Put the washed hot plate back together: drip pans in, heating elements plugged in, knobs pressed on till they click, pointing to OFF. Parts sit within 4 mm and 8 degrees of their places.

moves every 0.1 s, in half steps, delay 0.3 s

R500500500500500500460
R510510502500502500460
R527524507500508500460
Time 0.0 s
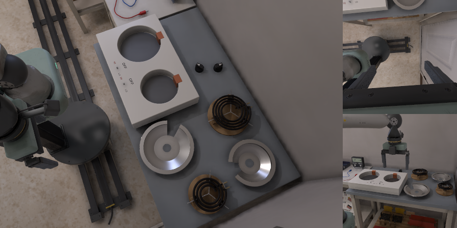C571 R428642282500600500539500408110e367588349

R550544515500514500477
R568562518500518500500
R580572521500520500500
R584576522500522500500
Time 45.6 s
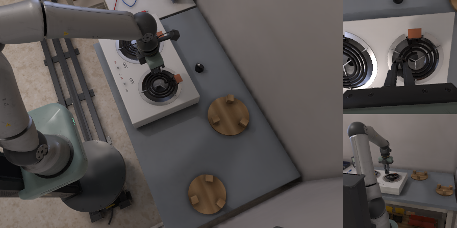C571 R486692359508600504540500408013e409597325

R426514480
R455520488
R478516495
hold
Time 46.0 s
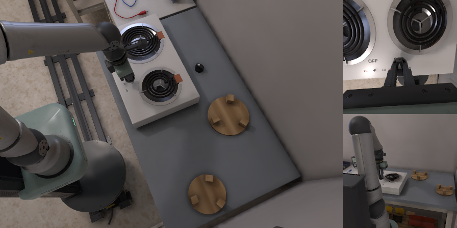C571 R463693353508600504540501408013e398589304

hold
hold
R502506501
R502514501
R502518501
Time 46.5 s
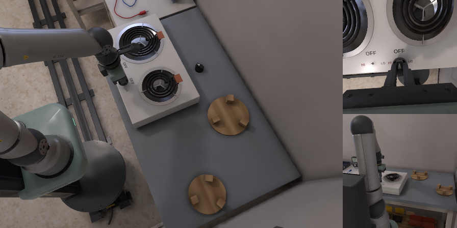C571 R459696352508600504539500408013e397589300

R500516500500502500500
R500518500
R500520500
R502520501
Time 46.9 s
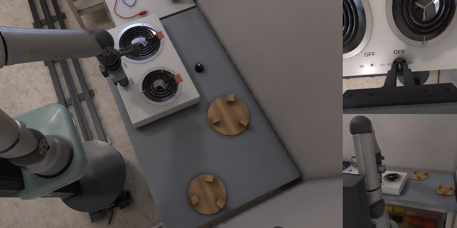C571 R459698352508600504539500408013e397589302

R502520501
R502522501
R502520501
R500508500
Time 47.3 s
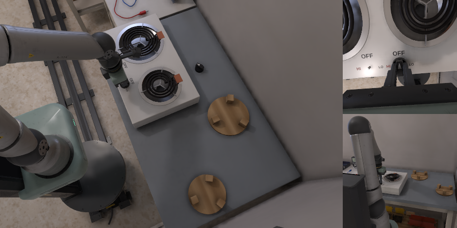C571 R459702352507600503538500408013e398589305

R500496500
R500492500
hold
hold
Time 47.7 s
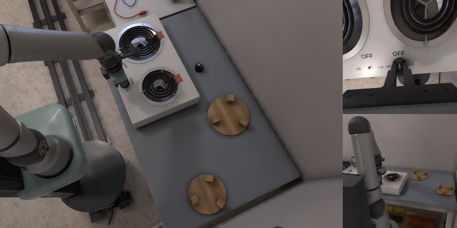C571 R459702352507600503538500408013e398589305

R500492500500498500511
hold
hold
hold
hold
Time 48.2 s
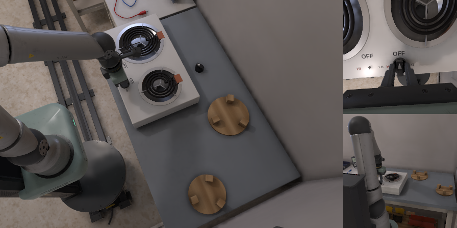C571 R459701352508600504539500408024e398589304

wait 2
R500478500
R507458503500496500500
R540460513497468501500
R577474528493438501500
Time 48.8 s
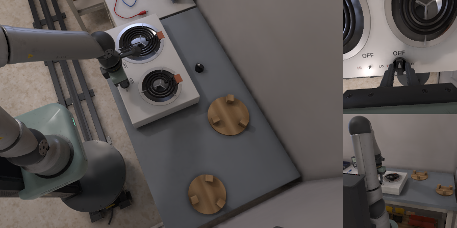C571 R459700352507600503539500408024e397589304

R602490536494422500500
R612502538494416500500
R616508538494412500500e573546595
R617510540496412500500
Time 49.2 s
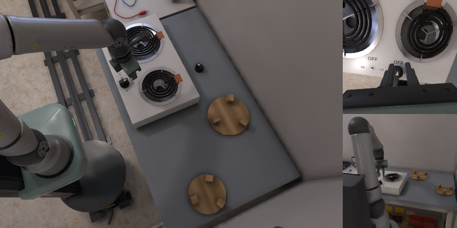C571 R470692356506600503566498425024e399590308

R616510540496414500500
R616512540496414500500
R616518540497412501500
R614526539497414501500
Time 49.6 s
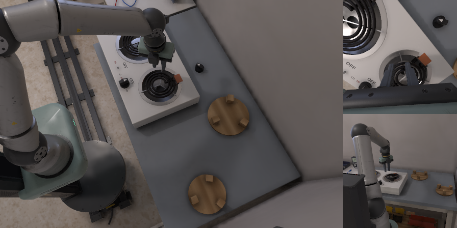C571 R496694365503600502598497481024e415600328

R603544534497416501500e598586524
R587558530499420502500e587590519
R564558523500436500500
R540546514501456498500
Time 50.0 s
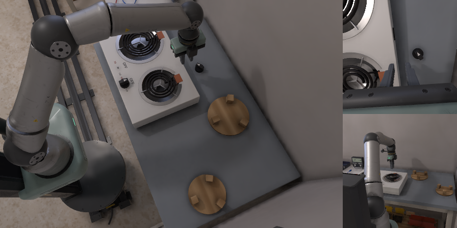C571 R521699373501600500590499544024e438615336

R518524510501476498500
hold
hold
hold
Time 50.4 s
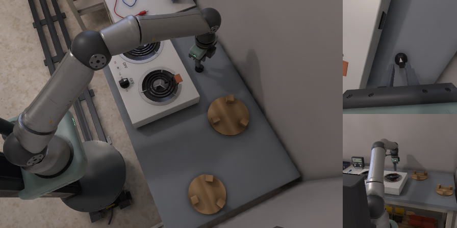C571 R533710377500600500563500577024e453631338

R500510500500498500500
R500522500500496500500
R501532498
R500536500
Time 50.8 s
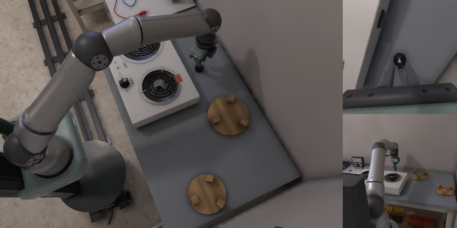C571 R533710377500600500562500578024e454632339

R500528500
R500516500
R500506500
hold
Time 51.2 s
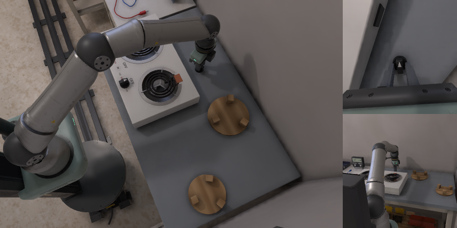C571 R533717377500600500561500579024e455634339

R500500500500500500476
R500500500
hold
hold
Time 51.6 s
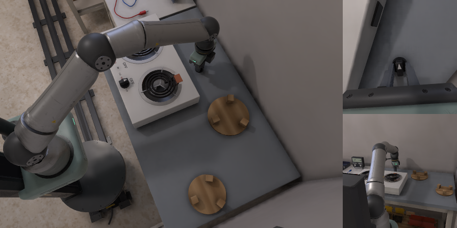C571 R533719377500600500561500579024e455635339

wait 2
R500488500
R498472499500504500500
R483448499500524500500
R464430498500546500500
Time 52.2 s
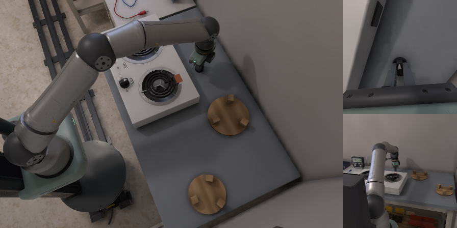C571 R533719377500600500561500579013e455635339

R441418495500564500500
R423418492500574500500e421426497
R404436490499576502500e408426496
R392458489499576502500e404428490
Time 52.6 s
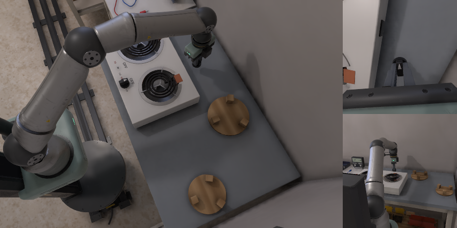C571 R528706377500600500578500562013e450628339

R385476489499576502500e403434483
R382486487499576502500e405444478
R380494487499578502500e408450472
R379498488499578502500
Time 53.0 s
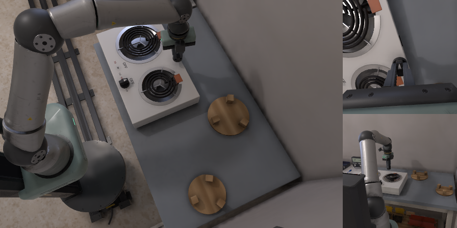C571 R506694375501600501600499509013e431611337

R381500489499576502500
R382500487497576501500
R384502488497574501500
R392506489499570502500
